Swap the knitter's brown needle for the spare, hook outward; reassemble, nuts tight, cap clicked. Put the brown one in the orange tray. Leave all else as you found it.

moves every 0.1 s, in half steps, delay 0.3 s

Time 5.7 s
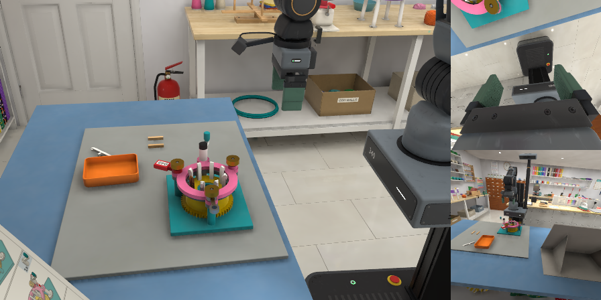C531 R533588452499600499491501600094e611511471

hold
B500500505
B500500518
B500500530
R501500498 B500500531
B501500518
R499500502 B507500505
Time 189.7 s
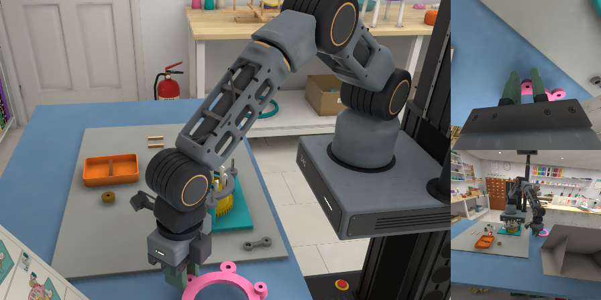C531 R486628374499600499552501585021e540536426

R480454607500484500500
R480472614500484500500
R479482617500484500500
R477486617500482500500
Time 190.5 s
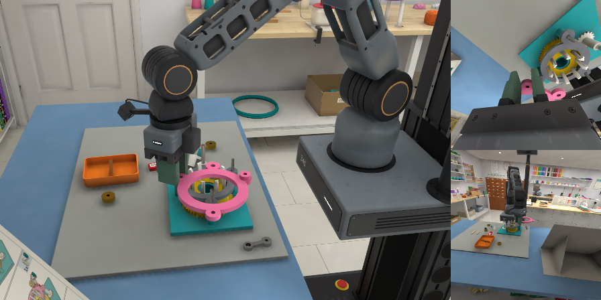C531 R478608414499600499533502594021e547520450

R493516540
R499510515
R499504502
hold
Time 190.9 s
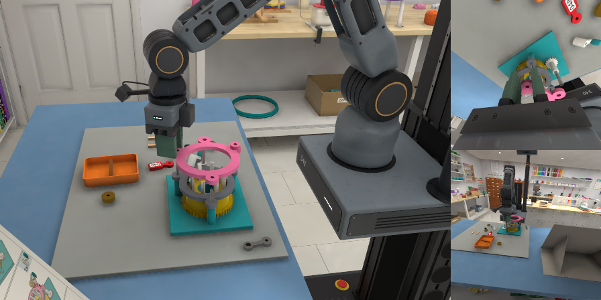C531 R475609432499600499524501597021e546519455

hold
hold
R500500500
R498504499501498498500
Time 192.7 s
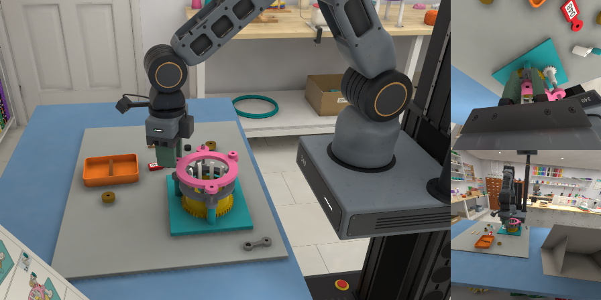C531 R474616432499600500523500597021e543522454

R500510500
R500512500
R500510500
R500510500
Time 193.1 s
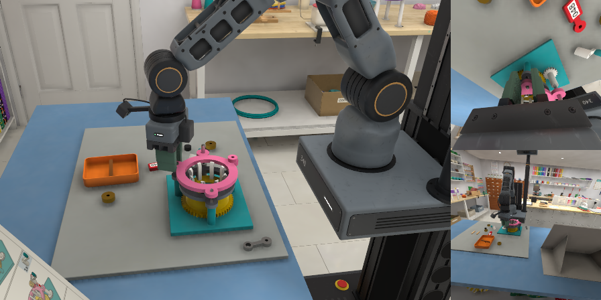C531 R474618432499600500523500597021e542522454

R500510500
R500510500
R500510500
hold
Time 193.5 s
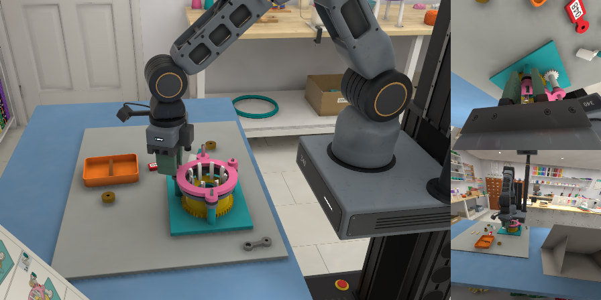C531 R474621432499600500523500597021e541523453

hold
R500500500
hold
hold
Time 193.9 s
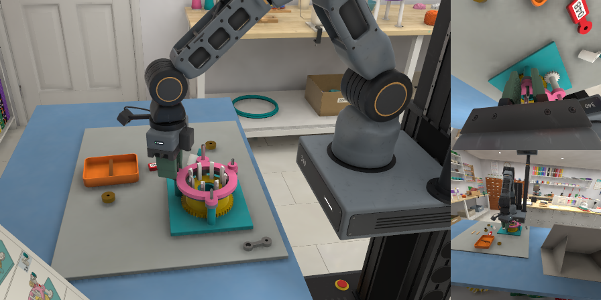C531 R474622432499600500523500597021e540523453

hold
hold
hold
R500500500500500500512
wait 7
R500482500
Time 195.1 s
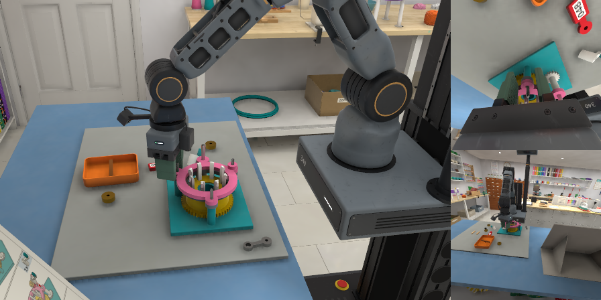C531 R474622432499600500523500597033e540523453

R499460502
R498436506500496500500
R495424515500490500500
R488432540500478500500
R481452563500464500500
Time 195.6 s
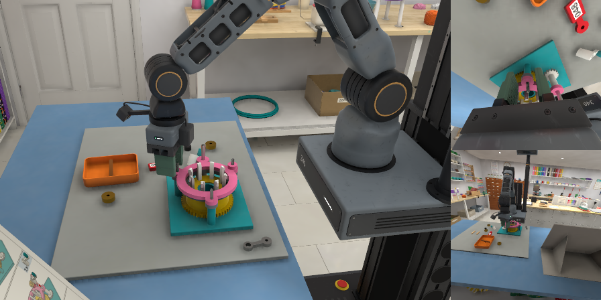C531 R474617433499600500523500597033e544521454

R475490580501454498500
R473522584501452498500
R477550579501454498500
R480566569500460500500
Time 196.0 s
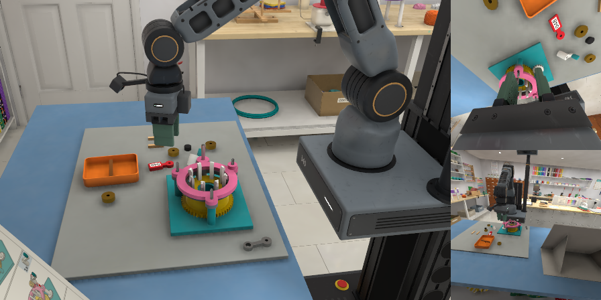C531 R471604442499600499503501600033e546519459

R484580552500468500500
R490586537500478500500
R495578521500488500500
R499562510
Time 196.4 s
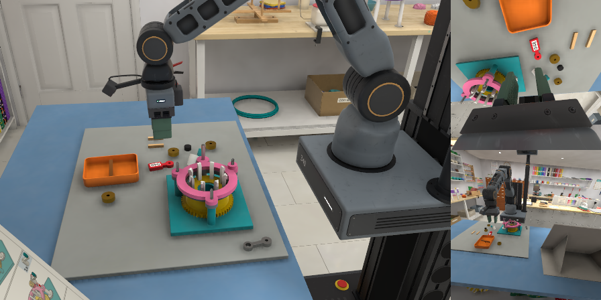C531 R467615458500600499473501596033e538524464

R499538502502498501500
R500520500
hold
hold
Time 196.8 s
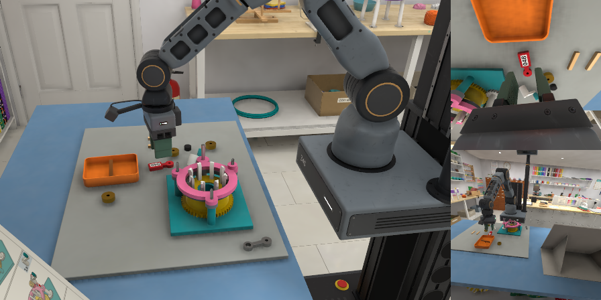C531 R465630462500600499465501594033e532529465

hold
R500512500
R500524500500502500500
R500530500
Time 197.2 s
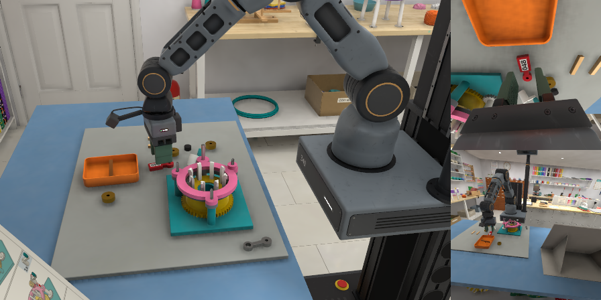C531 R465632462500600500465500594033e531529465

R500526500
R500516500499500502500
hold
hold
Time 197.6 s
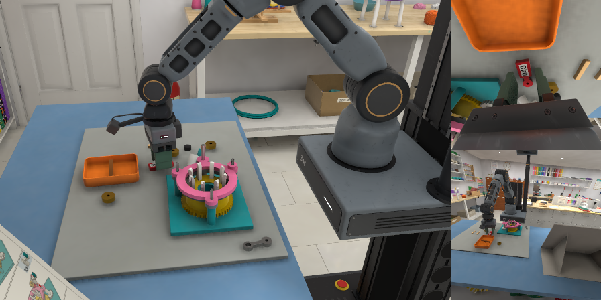C531 R465637462500600500465500594033e529532465

R500500500500500500467
hold
hold
hold
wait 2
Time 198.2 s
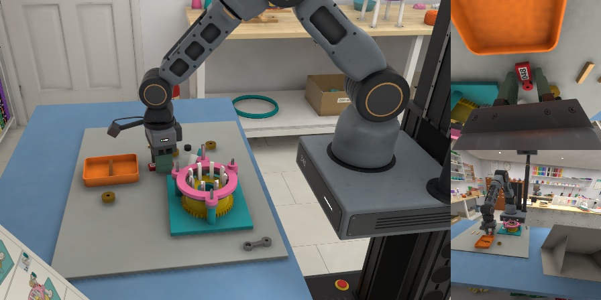C531 R465638462500600500465500594033e529532465

hold
hold
hold
hold
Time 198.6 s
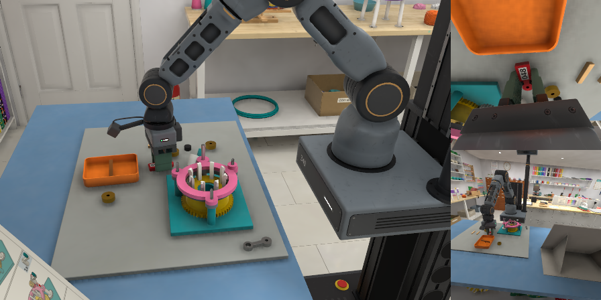C531 R465638462500600500465500594021e529532465

R500494500
R501484498
R502460494500504500500
R505436485500512500500
R509422467500524500500
R516424448500538500500
R519436432500548500500
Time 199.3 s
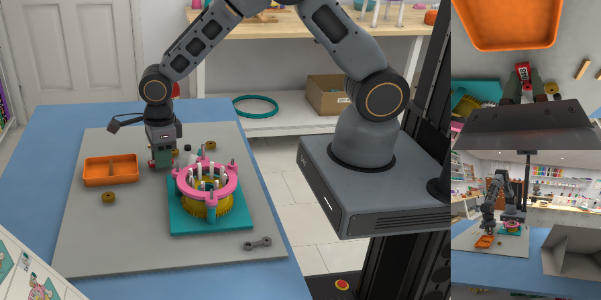C531 R466632461499600500467500595021e533528464

R521450425498554499500
R522460423498558499500
R521466425498556499500
R519482437500546500500
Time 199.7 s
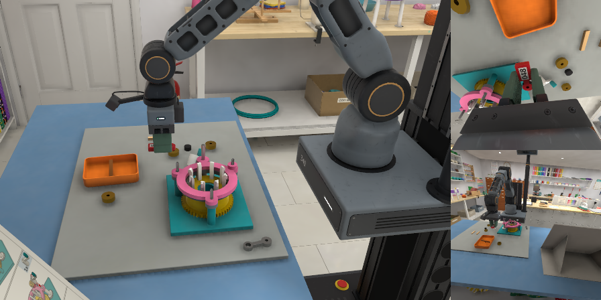C531 R468619452499600500491500600021e539523461

R514498454500534500500
R508508477498518499500
R503508492
hold
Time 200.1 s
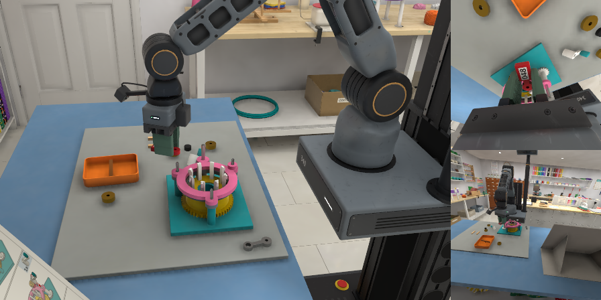C531 R473612436499600500529501596021e544520456

hold
hold
R498504499502500501500
R498508499
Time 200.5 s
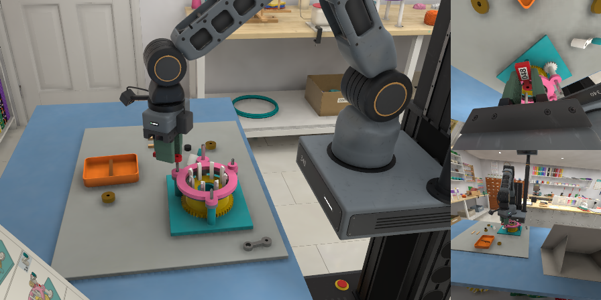C531 R474613433499600499536501593021e544521455

R500510500
R499510502
R499512502
R500514500
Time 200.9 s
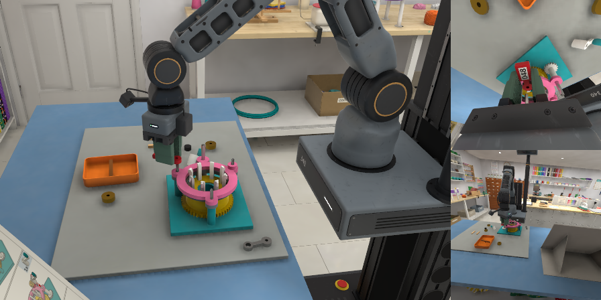C531 R474614433499600500536501593021e544521455

R498514499
R500512500
R500512500
R499512502
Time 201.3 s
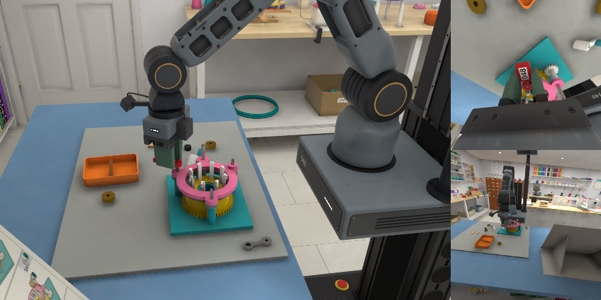C531 R474617433499600500536501593021e543522454

R500510500
R498510499
R500508500
hold
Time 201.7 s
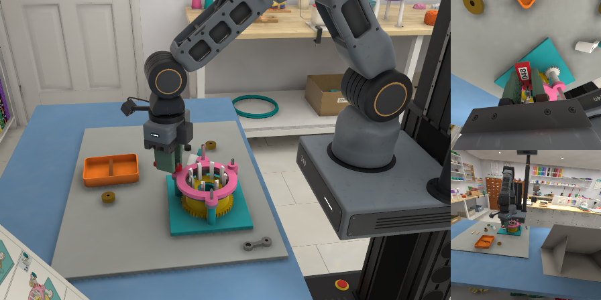C531 R474619433499600500536501593021e542522454

hold
R500500500
hold
hold
hold
R500500500500500500512
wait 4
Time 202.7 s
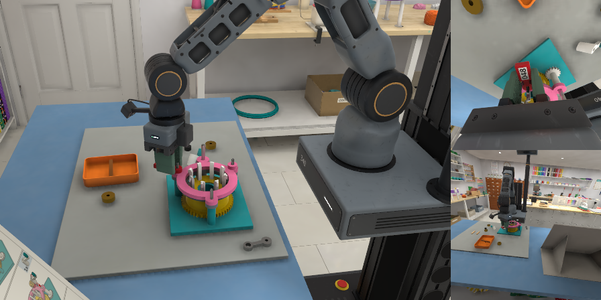C531 R474620433499600500536501593021e541523454

hold
hold
hold
R500488500
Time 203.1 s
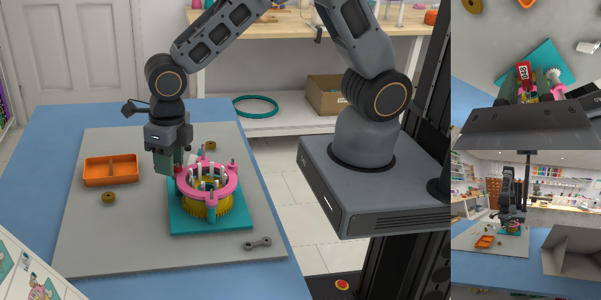C531 R474620433499600500536501593033e541523454

R503476499500498500500
R520460484500490500500
R546454465500480500500
R568464449500472500500
R581482441500466500500
R585496438501462498500
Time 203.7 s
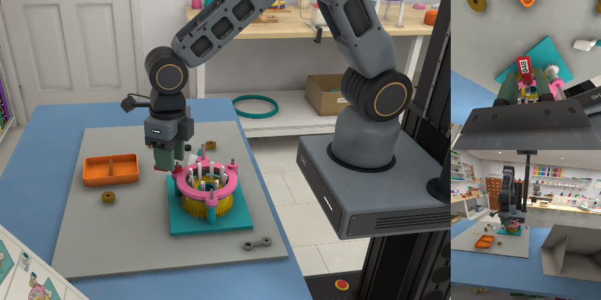C531 R477614431499600499532501595033e547519454

R585502436501460498500
R585506436501462498500
R585510436501462498500
R583520437501462498500
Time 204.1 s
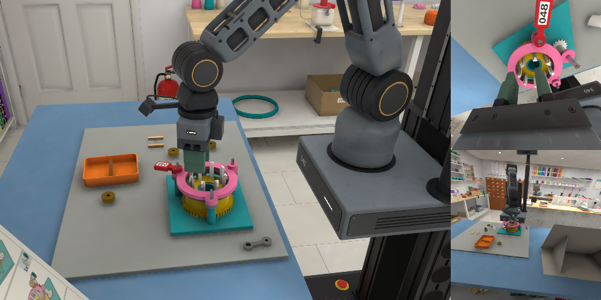C531 R494611419499600500507500600033e558515452

R580534441500464500500
R567556451500470500500
R553572461499476497500
R531576477499486497500
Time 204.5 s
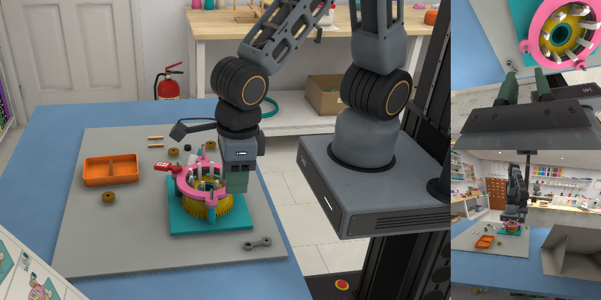C531 R511614406499600500480499598033e564514449

R515568488
R505544498500498500500
R502520501
R500506500
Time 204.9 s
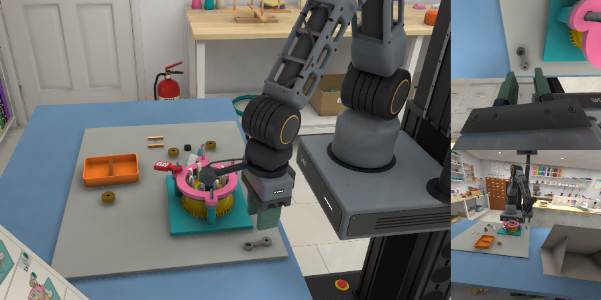C531 R521628399500600500466499594033e560517441

hold
hold
hold
R499512502
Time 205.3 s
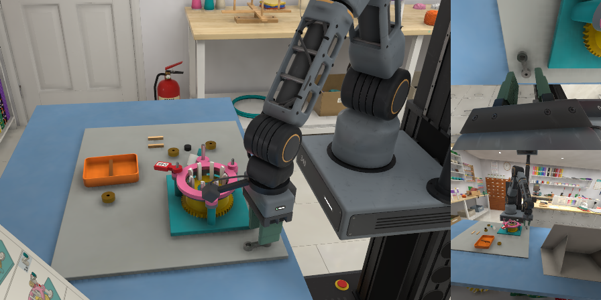C531 R521632398500600501466499594033e558519439

R499524502498500499500
R500528500
R502524501
R502514501
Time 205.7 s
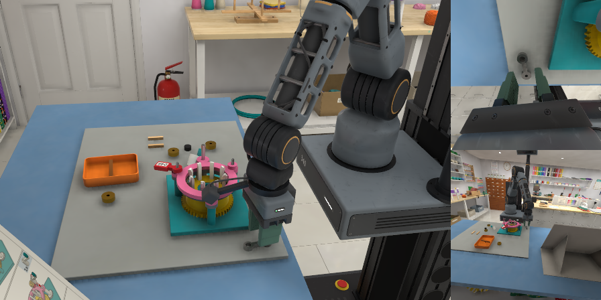C531 R521635398500600500466500594033e557519438

hold
hold
R500500500500500500467
hold
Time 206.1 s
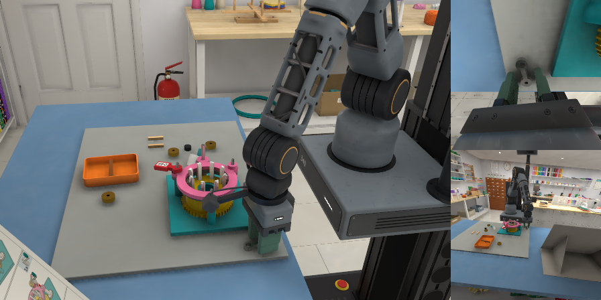C531 R521638398500600500466500594033e556521436

hold
hold
hold
hold
hold
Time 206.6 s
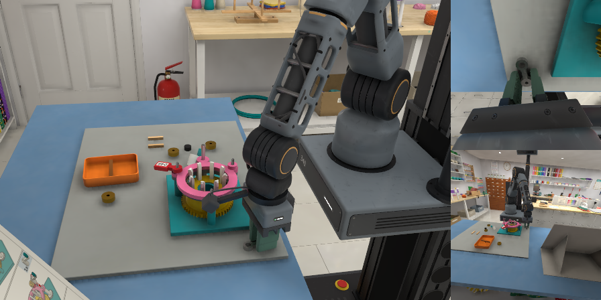C531 R521638398500600500466500594019e556521436

hold
R500494500
R498486499500498500500
R490462503500486500500
R480440508500470500500
R468432512500450500500
R459436515500434500500
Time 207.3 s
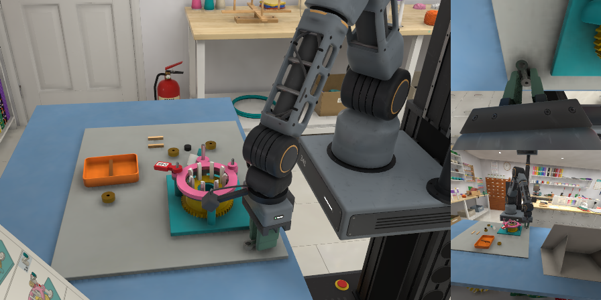C531 R521636398500600500464500593019e557519438

R454444516500426500500
R452448517500424500500
R451452519500422500500
R451456519500420500500
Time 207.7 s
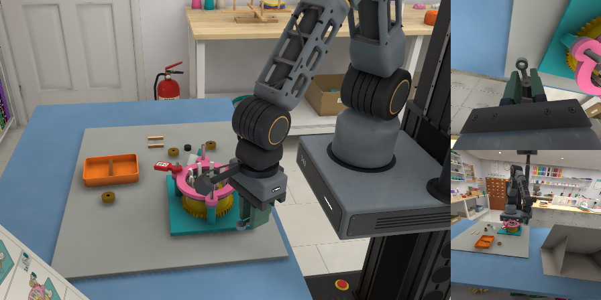C531 R514622401500600499431500573019e560516445

R451462519499420502500
R452472517499424502500
R461496514502440501500
R475516511502458501500
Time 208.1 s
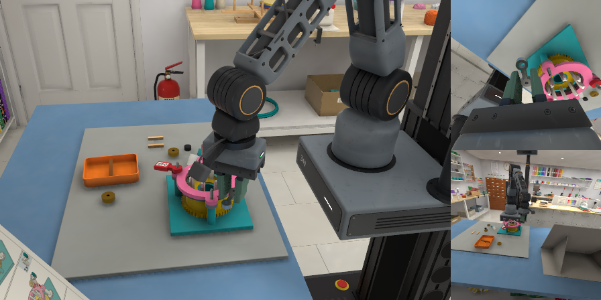C531 R504612405500600499403500524019e559515448

R488520504500478500500
R496512501
hold
hold
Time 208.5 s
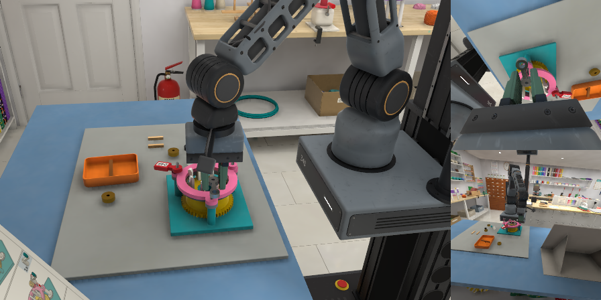C531 R497612408500600500401500488019e556516448

hold
R502500501
R502504501
R504508499499500502500
R503512499
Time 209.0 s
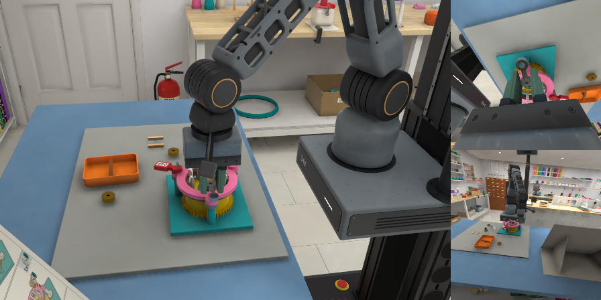C531 R496613408500600499401499485019e555517448

R500512500
R499512502
R500514500
R500512500
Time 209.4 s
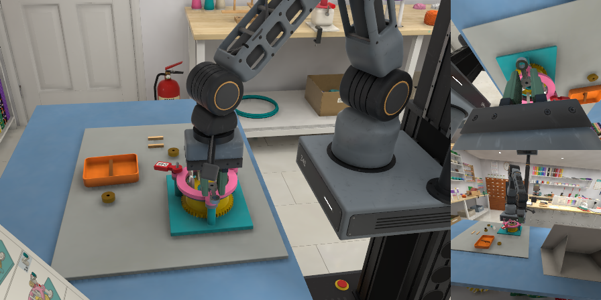C531 R497615408499600499401498485019e555517447

R500510500
R500512500
R500510500
R500512500
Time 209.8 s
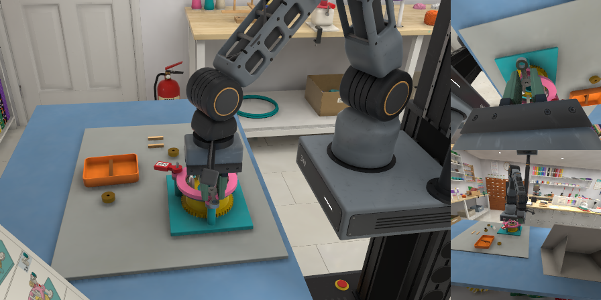C531 R497617408499600499401499485019e554518447

R500510500
R500506500
R500504500
hold
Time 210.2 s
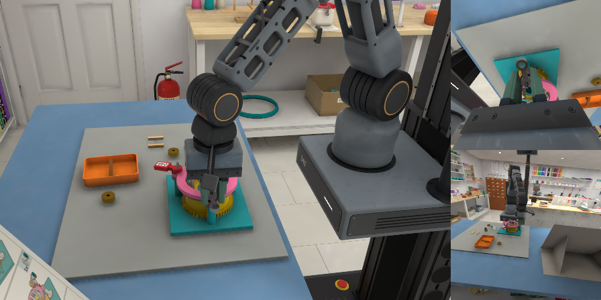C531 R497620408499600499401499485019e553518446

hold
R500500500
hold
hold
hold
R500500500500500500512
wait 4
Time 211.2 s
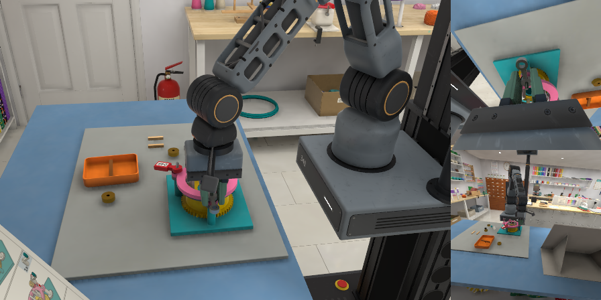C531 R497620408499600499401499485019e553518446

hold
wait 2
R500488500
R497472501500498500507
R490444503
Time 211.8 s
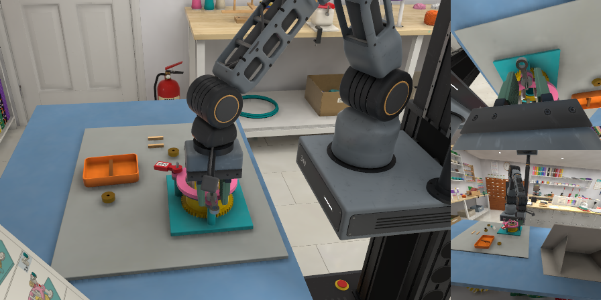C531 R497620408499600499401499485031e553518446

R478428509502494501500
R449442520503488499500
R420472530501482498500
R405508535501478498500
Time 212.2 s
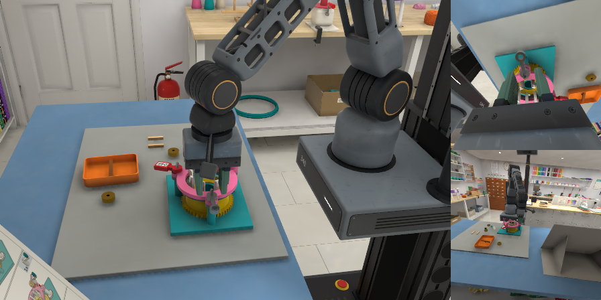C531 R495610408498600499402498482038e556516449

R407532536500478500500
R410546535500478500500
R410550535500478500500
R410550535500478500500
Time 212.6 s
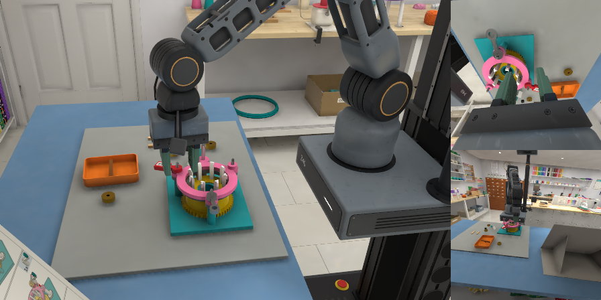C531 R480608414499600500405499470038e549519449

R410550535500478500500
R410552535501480503500
R414552534501480503500
R427548528500482500500
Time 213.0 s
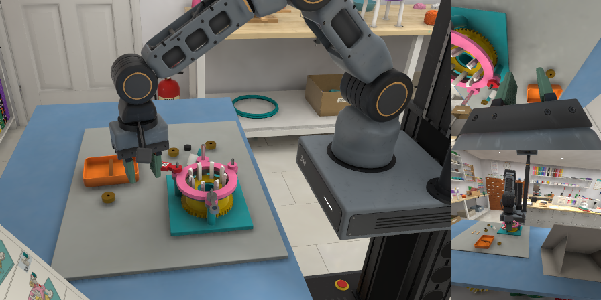C531 R458619422500600499411500454038e530533448

R444540521500486500500
R469528511
R490516503
hold
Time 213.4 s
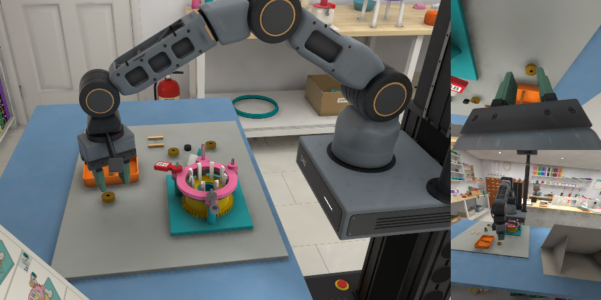C531 R444627428501600500417500444038e521544449

hold
hold
R500514500
R500528500
